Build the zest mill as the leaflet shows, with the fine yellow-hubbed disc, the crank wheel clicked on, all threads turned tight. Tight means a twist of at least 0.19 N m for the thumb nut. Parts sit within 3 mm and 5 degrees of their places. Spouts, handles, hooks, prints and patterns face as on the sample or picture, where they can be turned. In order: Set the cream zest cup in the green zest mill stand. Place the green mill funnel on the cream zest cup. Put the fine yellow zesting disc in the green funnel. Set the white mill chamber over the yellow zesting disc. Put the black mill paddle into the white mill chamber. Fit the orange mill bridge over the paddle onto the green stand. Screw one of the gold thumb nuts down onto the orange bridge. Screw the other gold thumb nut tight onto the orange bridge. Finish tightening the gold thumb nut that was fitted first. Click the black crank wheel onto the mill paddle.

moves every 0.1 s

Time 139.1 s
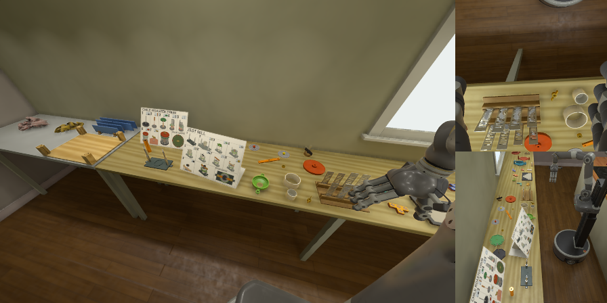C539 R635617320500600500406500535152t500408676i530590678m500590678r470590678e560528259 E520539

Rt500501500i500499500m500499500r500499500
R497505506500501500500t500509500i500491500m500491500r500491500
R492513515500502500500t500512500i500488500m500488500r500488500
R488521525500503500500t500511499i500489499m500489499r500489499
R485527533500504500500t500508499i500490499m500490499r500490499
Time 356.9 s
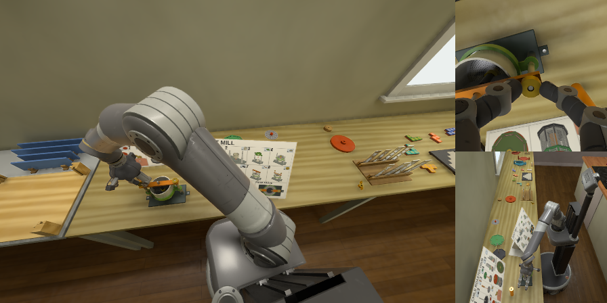C552 R397662335501600500402501521019t500477675i530606671m500520678r470605671e474543300 E484552

Ri500492504r500492505
R501499500500504500500r500491504
R501499500500524500500
R501499501500541500500i500495502r500496502
R501499501500530500500
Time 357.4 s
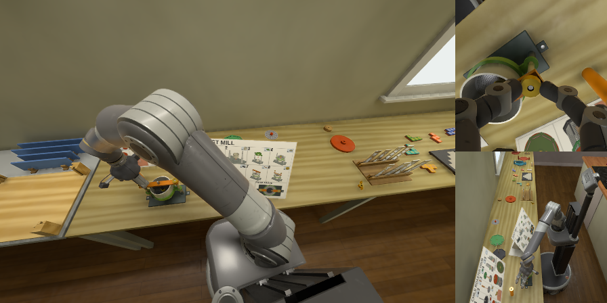C552 R397662336501600499417501556020t500477675i530597675m500520678r470595676e473543298 E484552

hold
hold
hold
R500499500501501501500t500506498m500489496
R500499499501504501500t500499500m500499500
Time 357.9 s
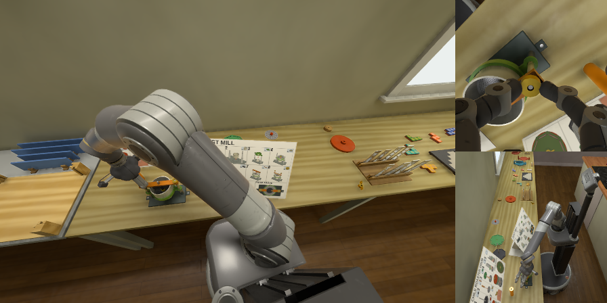C552 R397662336500600500419500559021t500476675i530595676m500520678r470595676e473543297 E484552

R500499499501518500500t500499500m500501500
R500500500500530500500t500498500m500502500
R500502500500522500500t500497500m500503500
R500504500t500495500i500509496m500506500r500509496
Rt500495500i500517491r500517491
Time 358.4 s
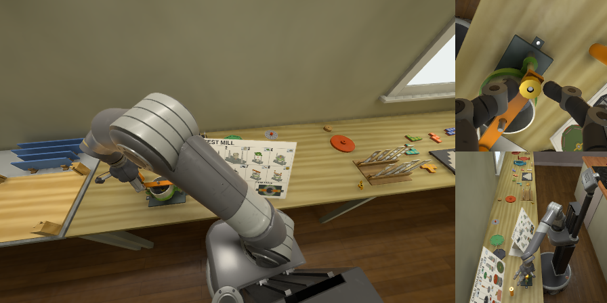C552 R397663336500600500441500580031t500472676i530600674m500526679r470600674e472543295 E484552

R500501500t500497500i500517490m500503499r500521487
Rt500499500i500516489r500518487
Ri500514490
Rt500504500i500511491m500496500r500509493
hold
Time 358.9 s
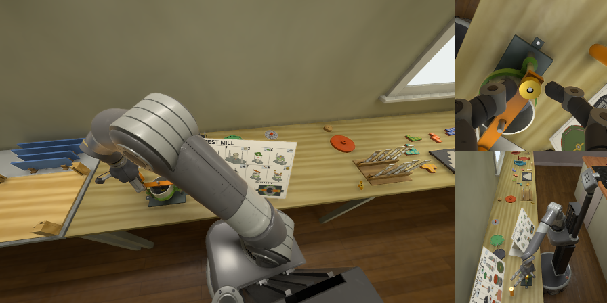C552 R397663336500600500440500580031t500471676i530623659m500526678r470623659e472543295 E484552

Rt500504500m500496500
Rt500504500m500496500
Rt500504500m500496500
Rt500499500m500496500
Rt500504499i500500501m500494498
Rt500515495i500496504m500478491r500496503
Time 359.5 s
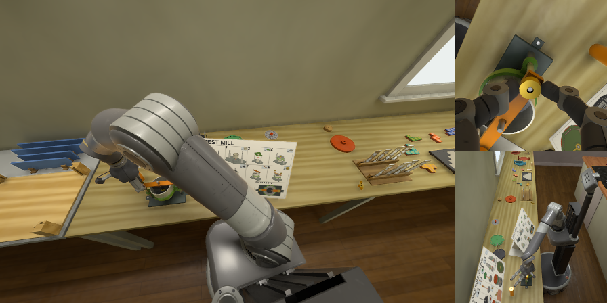C552 R397663336500600500440500580023t500474676i530625657m500521678r470624657e472543295 E484552

Rt500525490i500493506m500465483r500493506
Rt500528487i500493506m500461479r500493506
R500500500500502501500t500528487i500492506m500461479r500492506
R500500500500511501500t500527488i500492506r500492506
R500499501500521500500i500492506r500492506
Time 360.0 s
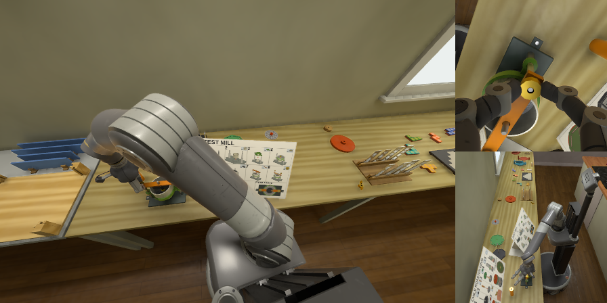C552 R397663336500600500451500587019t500477675i530613666m500519677r470613667e472543295 E484552

R500499500500526500500i500492505r500492505
R501499501500527500500i500492505r500492505
R500499500500527500500i500493504r500494504
R500500500500525500500i500492504r500494503
R500499500500515500500
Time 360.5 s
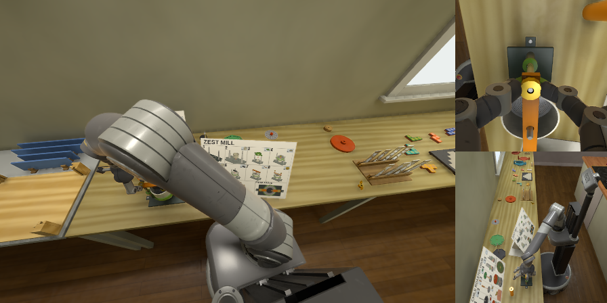C552 R397663336500600501496499600019t500477675i530601673m500519677r470601674e470544291 E484552

Ri500495503r500498501
R501500500500502500500i500495502r500496502
hold
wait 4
R501499501
hold
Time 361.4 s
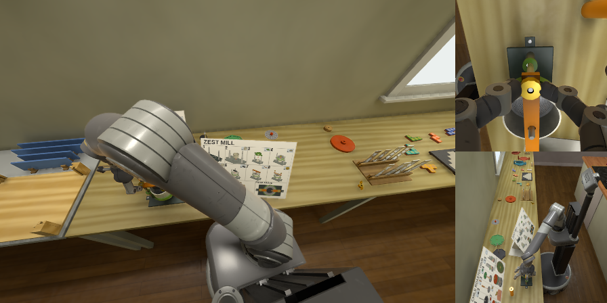C552 R397663336500600501497499600019t500477675i530595676m500519677r470597676e470544291 E484552

hold
Rt500514495m500479492
Rt500500501m500499500
Rt500499500m500501500
R501500500t500498500m500502500
Rt500497499m500503499
Rt500497499m500503499
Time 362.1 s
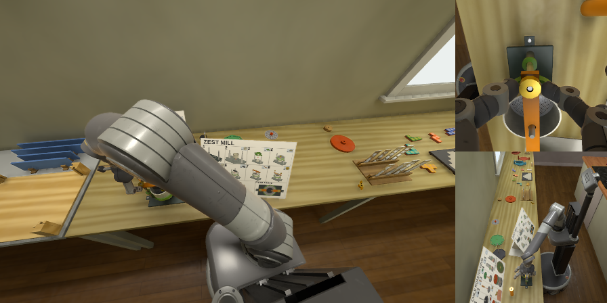C552 R397663336500600501498499600026t500473675i530595676m500523677r470597676e470543291 E484552

Rt500497499m500503500
Rt500499500i500507497m500503501r500507497
Rt500499501i500518490m500503501r500516491
Rt500499501i500520488r500520487
Ri500518488m500502500r500515489
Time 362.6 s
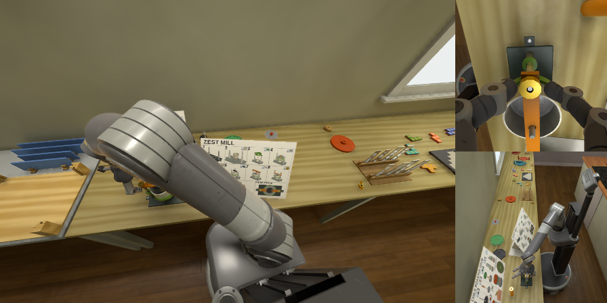C552 R397663336500600501498499600032t500471676i530613666m500526678r470614666e470543291 E484552

Rt500499500i500512491r500510492
Ri500509493r500508493
R500493500
R500481500
R507471501500496500500i500501499
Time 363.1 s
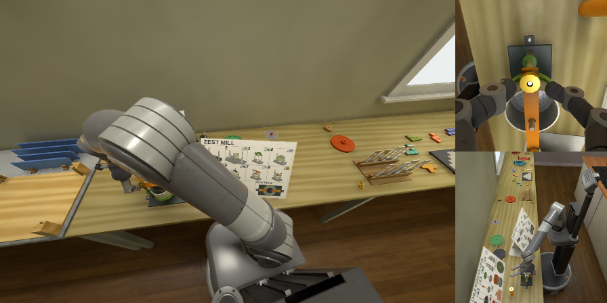C552 R398658336500600501497499600034t500470676i530624657m500527678r470624658e472542290 E484552

R518466502500489500500r500501499
R530472504500484500500
R540486505499483500500
R545496506499484499500
R546499506500484499500
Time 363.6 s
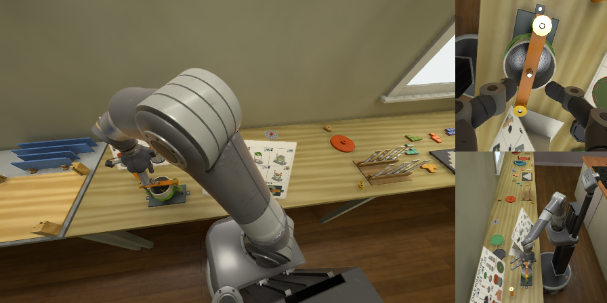C552 R417648338499600500468499595034t500470676i530624657m500527678r470624657e488532289 E484552

R547501506500483500500
R547502505500484499500
R537511504500485499500
R520526502499486499500e497502502
R507532501499490499500
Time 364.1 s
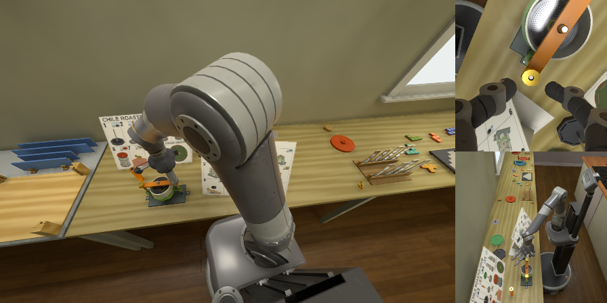C552 R436656339499600499441500581034t500470676i530624657m500527678r470625657e499528288 E484552

R500527501
R501516501
R501506500
hold
hold
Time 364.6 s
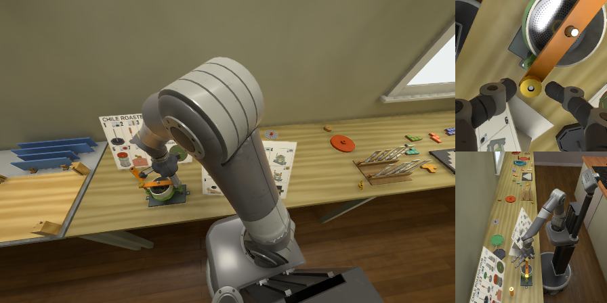C552 R436662340500600499440500580034t500470676i530624657m500527678r470625657e495530291 E484552

hold
hold
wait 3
R499502501
R499504501
hold
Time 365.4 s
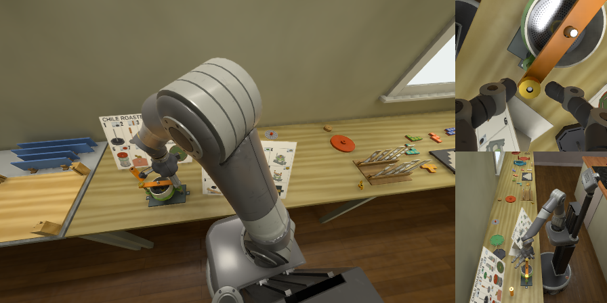C552 R436663340500600500440500580034t500470676i530624657m500527678r470625657e494530291 E484552

hold
hold
Rt500505500m500496500
hold
Rm500496500
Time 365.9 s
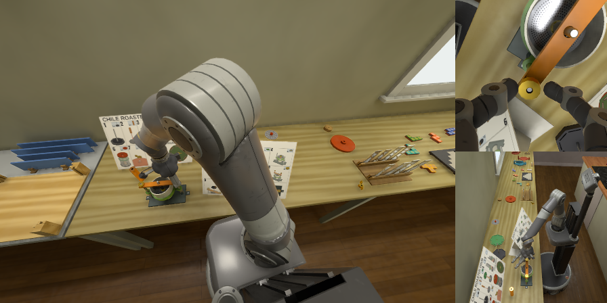C552 R436663340500600500440500580028t500473676i530624657m500525678r470625657e494530291 E484552

Rt500505500m500496500
Rt500499500m500496500
Rm500496500
Rm500496500
Rt500511496i500497502m500487495r500497503
Rt500522492i500493506m500472487r500494505
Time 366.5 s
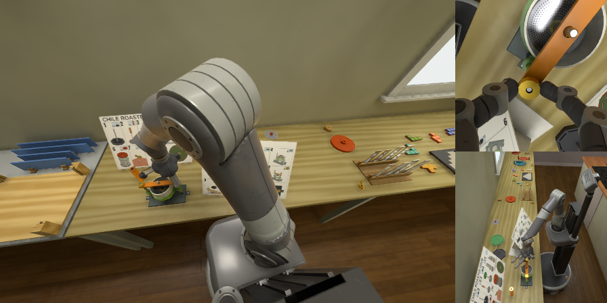C552 R436663340500600500440500580022t500474676i530624658m500519678r470624657e494530291 E484552

Rt500529487i500492506m500461478r500493506
R500500500500505500500t500528488i500492506r500492506
R500500500500516500500i500492506r500492506
R500499500500524500500i500492505r500492506
R500499500500527500500i500492505r500492505
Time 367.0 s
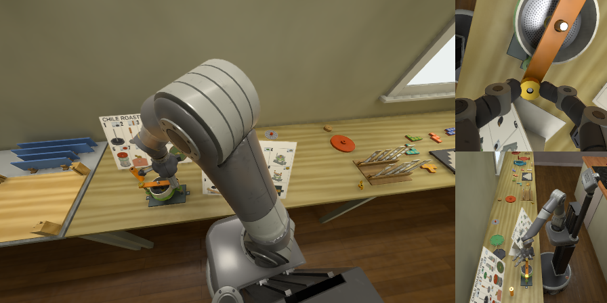C552 R436663340500600500459500591018t500477675i530611667m500519677r470612667e493530290 E484552

R500499500500527500500i500492505r500492505
R500499500500527500500i500492505r500492505
R500499500500521500500i500492504r500492505
R500499500500510500500i500491504r500492504
hold
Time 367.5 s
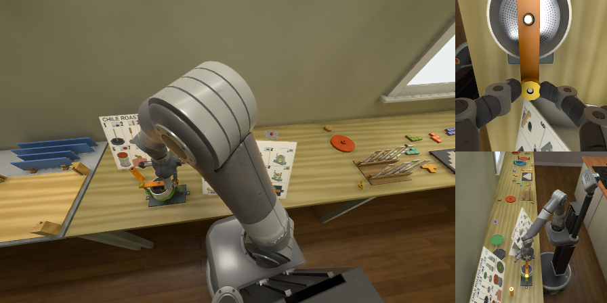C552 R436663340499600500497500600018t500477675i530599674m500519677r470600674e492530289 E484552

hold
Rt500520492m500470485r500498501
Rt500507498i500501500m500489496r500501500
Rt500499500i500502499m500501500
Rt500498500m500502500
Rt500497500m500502500
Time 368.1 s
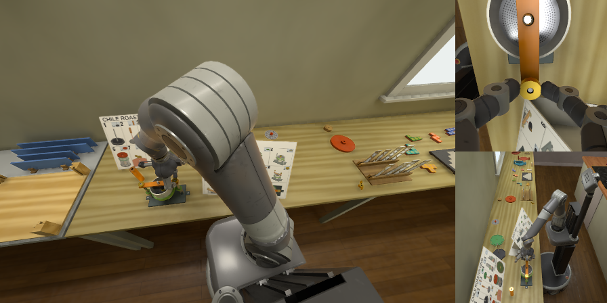C552 R436663340499600500497500600024t500474675i530597674m500522677r470598675e492530289 E484552

Rt500496500m500503500
hold
Ri500506497m500504500r500506496
Ri500516491m500504500r500515491
Ri500519489r500516490
Rt500499500i500514491r500516489
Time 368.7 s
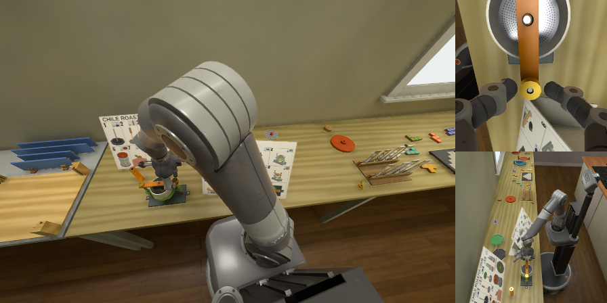C552 R436663340499600500497500600032t500471675i530611667m500527678r470611668e492530289 E484552

Ri500511492r500512491
Ri500508493r500509493
Ri500506495
Rr500502498
Rr500501499
R501500500
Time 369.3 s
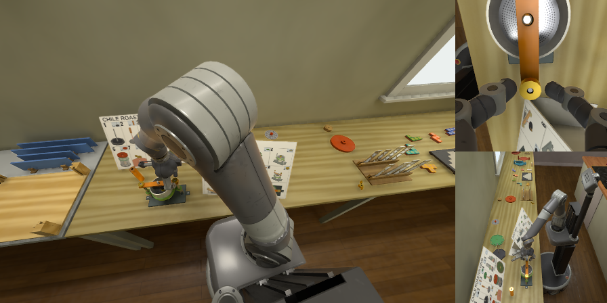C552 R436663340499600500497500600034t500470675i530624657m500527678r470624658e492530289 E484552

R501500500500497499500
R501500500500483499500
R500500500500468500500
R500500500500461500500
R500500500500462500500
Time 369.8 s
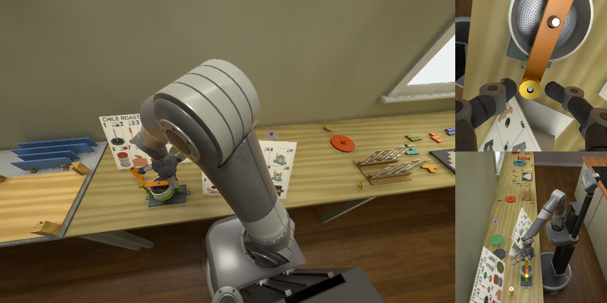C552 R436663340500600500457500590034t500470675i530624657m500527678r470624657e493530290 E484552

R500500500500477500500
hold
hold
Rt500503500m500497500
R500500500500500500500t500504500m500496500
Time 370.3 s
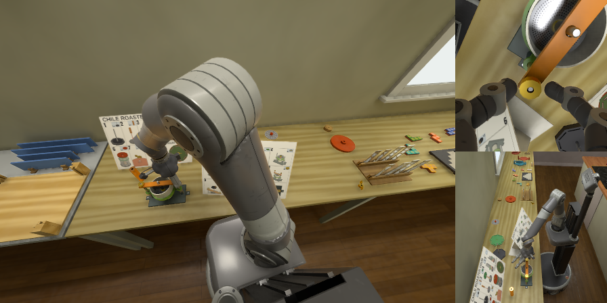C552 R436663340500600500440500580031t500471675i530624657m500526678r470624657e494530291 E484552

hold
Rt500504500m500496500
Rt500504500m500496500
Rt500499500
Rt500504499m500494498
Rt500515495i500495505m500478491r500495504
Rt500525490i500493506m500465483r500493506
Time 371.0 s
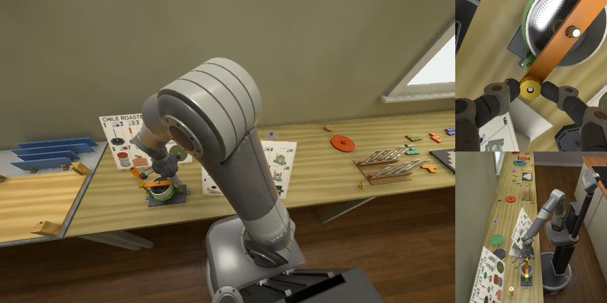C552 R436663340500600500439500580021t500476675i530623659m500520677r470622659e494530291 E484552

Rt500527488i500493506m500462480r500493506
R500499500500502500500t500527488i500490508m500461480r500492506
R500499500500512500500t500527488i500494504r500492506
R500499500500522501500i500496503m500461479r500492506
R500499500500526501500i500497502r500492505
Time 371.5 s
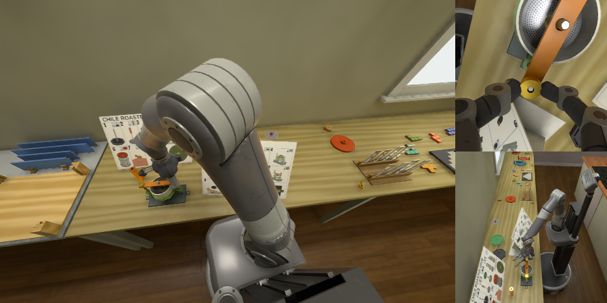C552 R436663340500600500458500591020t500477675i530610669m500520677r470610668e494530291 E484552

R500499500500527500500i500496503r500492505
R498499499500527500500i500498501m500462480
R498499499500525500500r500494503
R499499500500516500500
Ri500497502r500496502
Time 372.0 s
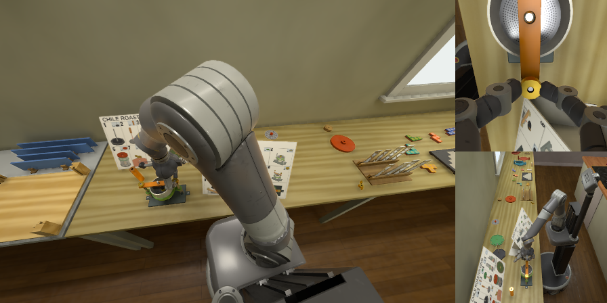C552 R436663340500600500496500600018t500477675i530607670m500519677r470600674e493530289 E484552

Ri500495503r500495502
hold
R500499500500504500500
R500499500500514500500r500498501
R500500500500523500500e495501494
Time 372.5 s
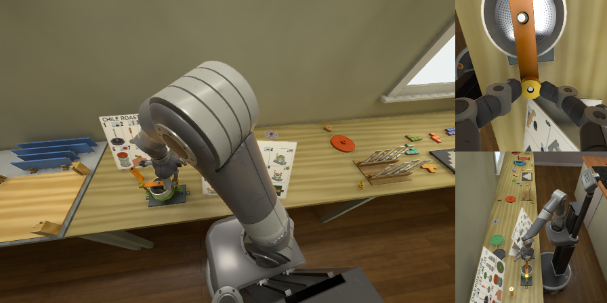C552 R436663340500600500509500600019t500477675i530603673m500519677r470596676e493530289 E484552

R500500500500518500500
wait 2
Rt500520492i500499500m500470486
Rt500507498m500489497
Rt500499500i500501500m500501500
Rt500498500m500502500
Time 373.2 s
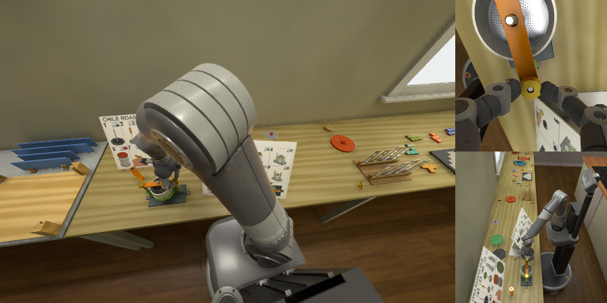C552 R436663340500600501519500598021t500476676i530603673m500521678r470595676e492530287 E484552

R500500500t500497500m500503500
Rt500496500m500503500
hold
Ri500504497m500503500r500505497
Ri500510493m500503500r500516491
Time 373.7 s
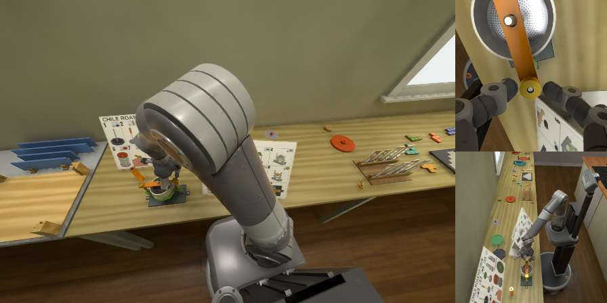C552 R436663340500600500520500598031t500471676i530605672m500525678r470598675e492530287 E484552

Rt500499500r500517491
Ri500515489r500516490
Rt500499500i500511491m500501500r500514489
Ri500509492r500511491
Ri500505496r500508494
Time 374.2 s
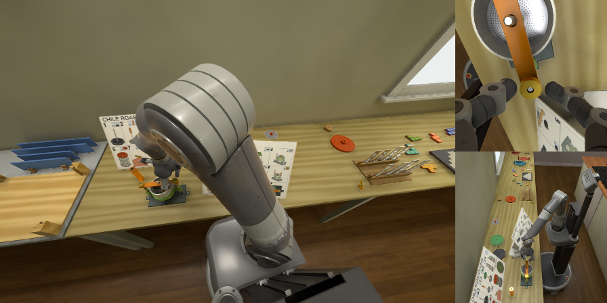C552 R436663340500600500520500598034t500470676i530619662m500527678r470622659e492530287 E484552

Ri500503497r500504497
R500498500i500503497
R500486500i500505496
R501474500i500508493r500503497
R501470500
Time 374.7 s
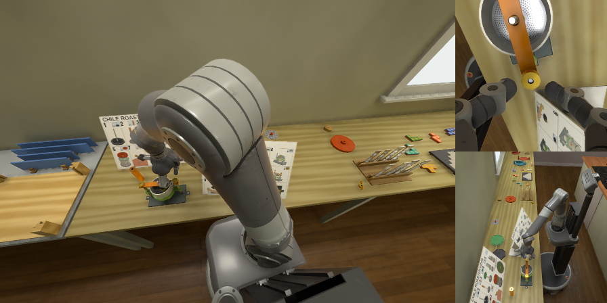C552 R436655340500600501520500598034t500470676i530623659m500527678r470621660e495529286 E484552

R501473500i500504496
R500485501i500501499
hold
R500500500i500502498
R500500500
Rt500499500i500502498m500501500
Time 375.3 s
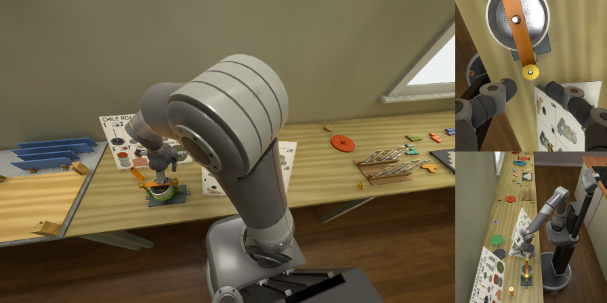C552 R437650340500600500520500598034t500470676i530623659m500527678r470622659e499527284 E484552

Rt500491504i500497502m500509503r500499501
Rt500470507i500487510m500529506r500488509
Rt500451503i500476515m500543503r500476515
Rt500448497i500480512m500551497r500477514
Rt500465495r500480510
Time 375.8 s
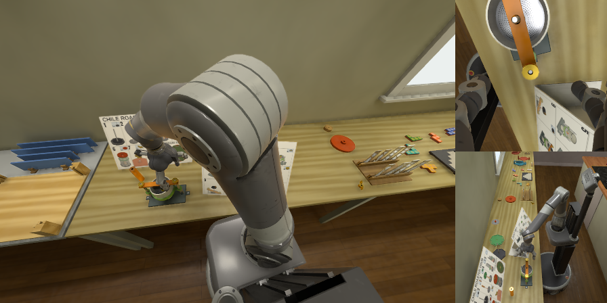C552 R436650340500600500520500598120t500428682i530597677m500571683r470601673e499527285 E484552

Rt500482495m500520496r500489505
Rt500490496i500504497
Ri500505496m500502499
R501498501500499500500t500501498i500497497m500496499r500495500
R506487504500496500500t500511499i500489497m500488499r500488500
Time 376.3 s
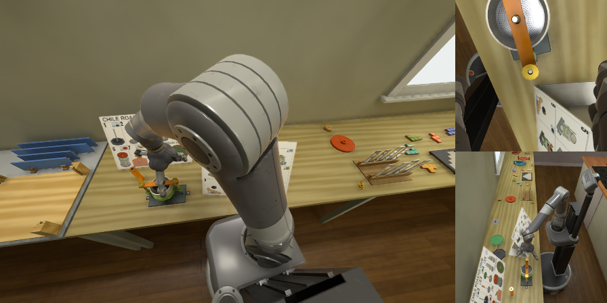C552 R437649340500600500519500598152t500409676i530589681m500589679r470589678e499527285 E484552

R512474508500492500500m500489500r500488500
R518463511499489500500t500510500i500494498m500489500r500489500
R522458513499487500500t500508500i500490500m500489500r500489500
R525458517500486500500t500507500i500488500m500489500r500489500
R528461520500485499500t500506500i500489500m500489500r500489500
